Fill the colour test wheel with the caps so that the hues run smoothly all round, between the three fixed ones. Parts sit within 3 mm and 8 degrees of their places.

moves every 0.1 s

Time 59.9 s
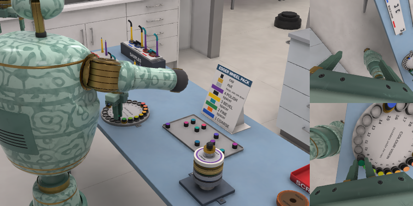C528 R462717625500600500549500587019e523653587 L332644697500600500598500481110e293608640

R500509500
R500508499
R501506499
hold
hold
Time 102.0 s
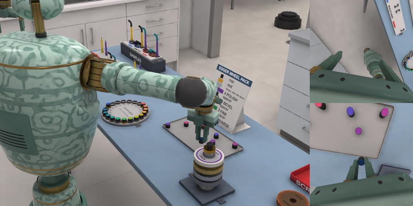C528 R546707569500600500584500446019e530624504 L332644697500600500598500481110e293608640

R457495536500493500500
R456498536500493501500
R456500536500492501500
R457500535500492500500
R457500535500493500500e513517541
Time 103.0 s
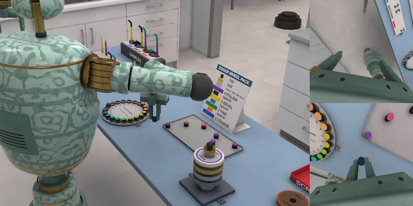C528 R501706607500600499595500470019e540640547 L332644697500600500598500481110e293608640

R457499535501493500500
R456499536501493501500
R456500536501492501500
R457500536500492500500
R457499535500493500500
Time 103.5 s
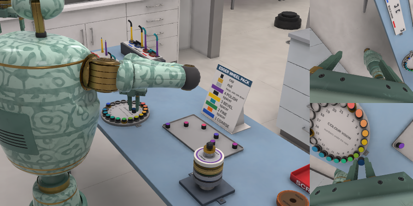C528 R478706626500600500599500483019e531645577 L332644697500600500598500481110e293608640

R456500535501493500500
R457501535501492501500
R457505536501492501500
R458508535501493501500
R463512530501493500500
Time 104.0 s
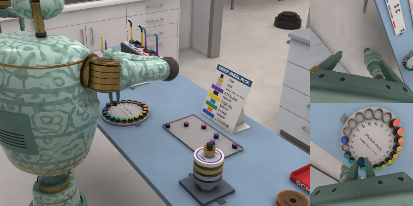C528 R455708644500600499600500496019e513647601 L332644697500600500598500481110e293608640

R470512525501494500500e468514520
R480511517501495500500
R488509510501497501500
R495505505
R499502501
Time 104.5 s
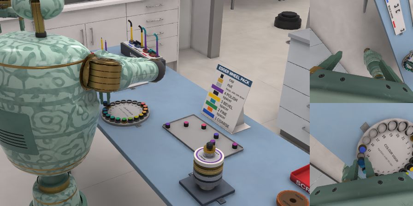C528 R445713653500600500600500503019e502652607 L332644697500600500598500481110e293608640

hold
hold
R500504499
R500509499
R500511500
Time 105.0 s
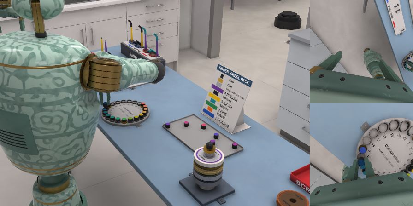C528 R445715652500600500600500503019e501654607 L332644697500600500598500481110e293608640

R500510500
R500509500
R500508499
hold
R500502499
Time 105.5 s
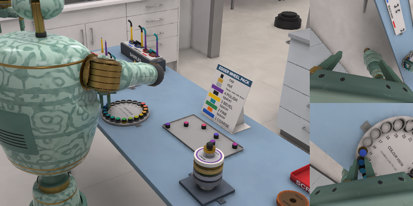C528 R445719653500600501600500503019e501656606 L332644697500600500598500481110e293608640

hold
hold
R500501499499500500513
hold
R500501499500500500500
hold
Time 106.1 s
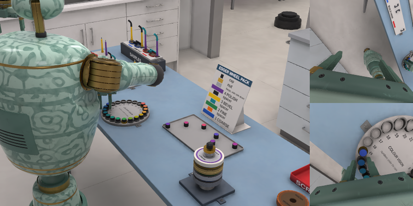C528 R445720653500600500600500504032e500656606 L332644697500600500598500481110e293608640

hold
hold
R500489500
R502478499
R512472494
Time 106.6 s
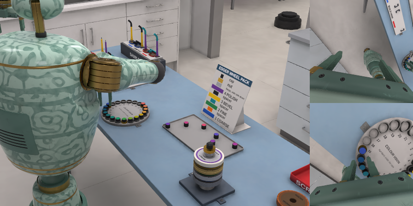C528 R446714652500600500600500503032e502654607 L332644697500600500598500481110e293608640

R525474488500502500500
R538479482500503500500
R547486478500504500500
R551493476499504500500e538495464
R552496476499504500500e535498460
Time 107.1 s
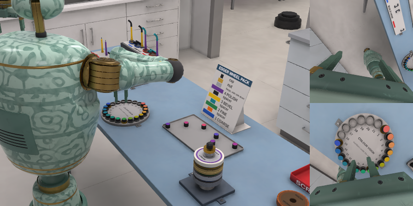C528 R467706642500600501600500498032e519647595 L332644697500600500598500481110e293608640

R553499475499504500500
R552500475499504499500
R552500476500504499500
R552500476500504500500
R552500476500504500500
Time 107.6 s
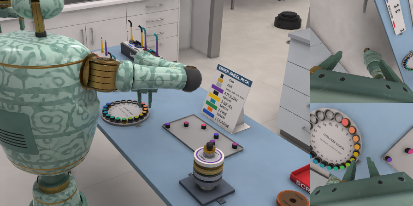C528 R495706630499600501600501490032e534645571 L332644697500600500598500481110e293608640

R551500476499504499500
R551500476499504499500
R552500476500504500500
R552500476500504500500
R552500476500504500500
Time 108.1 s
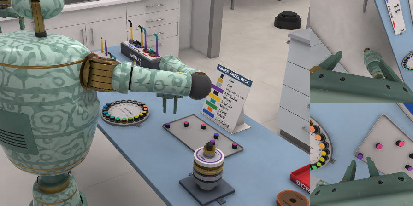C528 R522706617500600500599501483032e540641549 L332644697500600500598500481110e293608640

R551499476500504499500
R551500476500505499500
R551501476500505500500
R551503476499504500500
R551508476499504499500
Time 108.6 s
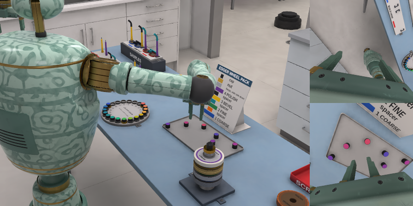C528 R549707605499600500597501476032e540637535 L332644697500600500598500481110e293608640

R549512478500504499500
R542515481500504500500
R534516484500503500500
R523515489500503499500
R513512494
